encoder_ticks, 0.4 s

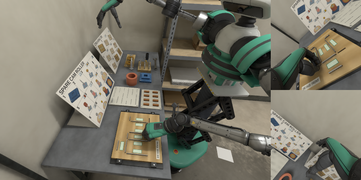R joints 106 24 -77 55 -107 82 -150, 655 -159 432, -3 1 -100, 100 0 -3, 96, tips 15 -12 123, 21 106 124, 4 106 125, -13 107 122, -28 104 102. L joints 41 82 -76 121 19 -37 69, 416 308 38, 11 2 -99, -99 9 -10, 2, tips 14 -38 124, 24 -55 125, 5 -55 125, -10 -42 56, -22 -42 51. Torso joints 363. Base. Camera 506 624 657, -1 -73 -68, -100 -1 3
3255,2321,1168,2671,829,2982,341,96,15,-12,123,21,106,124,4,106,125,-13,107,122,-28,104,102,2518,2986,1187,3419,2259,1624,2829,2,14,-38,124,24,-55,125,5,-55,125,-10,-42,56,-22,-42,51,363,0,0,2048

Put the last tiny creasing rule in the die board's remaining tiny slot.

3255,2321,1168,2670,830,2981,341,96,15,-12,123,21,106,124,4,106,125,-13,107,122,-28,104,102,2546,2985,1208,3448,2319,1581,2789,11,15,-34,124,24,-59,125,5,-59,125,-10,-41,62,-22,-40,55,363,0,0,2048
